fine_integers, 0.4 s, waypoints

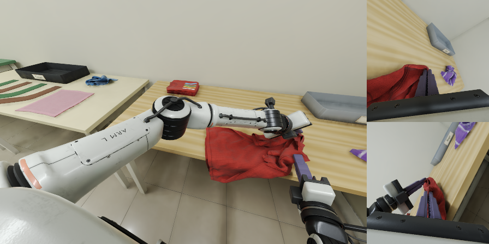R 539 -230 67, 100 0 -8, -8 -34 -94, 4. L 680 -246 88, 62 -63 -47, 0 -59 80, 2. Base. Head 24 40. Camera 148 35 449, 70 31 -64, 41 -91 0
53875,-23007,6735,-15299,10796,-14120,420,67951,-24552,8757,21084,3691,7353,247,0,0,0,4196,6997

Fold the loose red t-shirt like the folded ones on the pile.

53826,-23146,6239,-15127,10963,-13901,77,68091,-24594,8358,21065,3689,7382,17,-27,1,2,4191,6999
